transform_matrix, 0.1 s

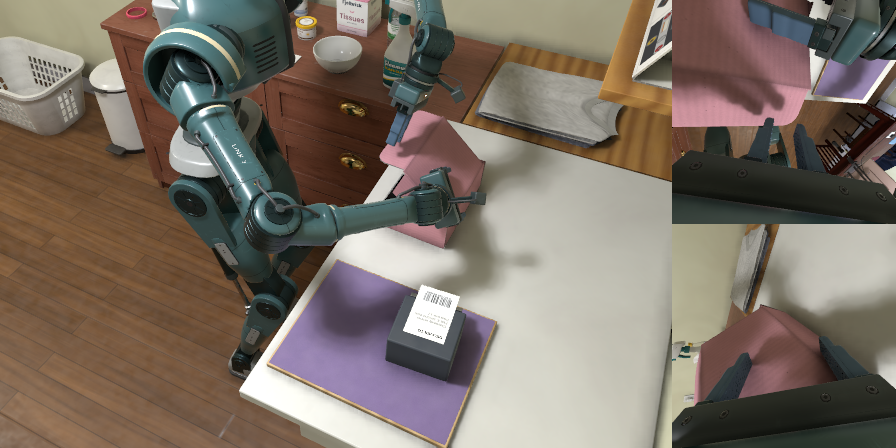R 539 -77 103, 20 81 -55, 47 -57 -67, 92. L 401 -56 214, -25 -36 -90, -15 -90 40, 28. Base. Camera 560 -1064 1027, -19 66 -73, 96 27 -1
right matrix: 0.857 0.474 0.202 0.539 0.124 -0.570 0.813 -0.077 0.500 -0.672 -0.547 0.103; gripper: 0.092
left matrix: 0.956 -0.151 -0.252 0.401 -0.237 -0.903 -0.357 -0.056 -0.174 0.401 -0.899 0.214; gripper: 0.028
base: 0.000 0.000 0.000

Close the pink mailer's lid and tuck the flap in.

right matrix: 0.856 0.479 0.195 0.541 0.131 -0.565 0.814 -0.075 0.500 -0.672 -0.547 0.103
left matrix: 0.958 -0.149 -0.245 0.402 -0.233 -0.904 -0.359 -0.053 -0.168 0.401 -0.900 0.204
